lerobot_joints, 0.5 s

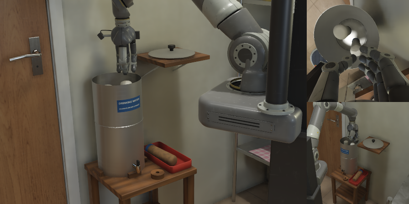R joints 0 40 -25 83 -3 69 15, 663 -199 932, 1 -5 -100, 46 -89 5, 6, tips 0 -16 176, 30 13 178, 0 14 178, -30 13 178. Torso joints 707. Base. Camera -351 1169 1356, 51 -80 -32, -84 -53 -3
{"j1.pos": 0.4, "j2.pos": 40.2, "j3.pos": -25.2, "j4.pos": 82.9, "j5.pos": -3.1, "j6.pos": 69.3, "j7.pos": 15.3, "grip.pos": 4, "thumb_x.pos": 0.0, "thumb_y.pos": -15.6, "thumb_z.pos": 175.7, "index_x.pos": 30.3, "index_y.pos": 13.2, "index_z.pos": 178.4, "middle_x.pos": 0.0, "middle_y.pos": 13.7, "middle_z.pos": 177.9, "ring_x.pos": -30.3, "ring_y.pos": 13.3, "ring_z.pos": 177.7, "t1.pos": 707.2, "forward.pos": 0.0, "left.pos": 0.0, "turn_left.pos": 0.0}

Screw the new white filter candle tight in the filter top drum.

{"j1.pos": -7.9, "j2.pos": 39.5, "j3.pos": -23.1, "j4.pos": 87.4, "j5.pos": -22.3, "j6.pos": 62.0, "j7.pos": -12.7, "grip.pos": 4, "thumb_x.pos": 0.0, "thumb_y.pos": -15.1, "thumb_z.pos": 175.6, "index_x.pos": 30.3, "index_y.pos": 13.0, "index_z.pos": 178.4, "middle_x.pos": 0.0, "middle_y.pos": 14.3, "middle_z.pos": 178.7, "ring_x.pos": -30.3, "ring_y.pos": 13.2, "ring_z.pos": 178.6, "t1.pos": 707.5, "forward.pos": 0.0, "left.pos": 0.0, "turn_left.pos": 0.0}
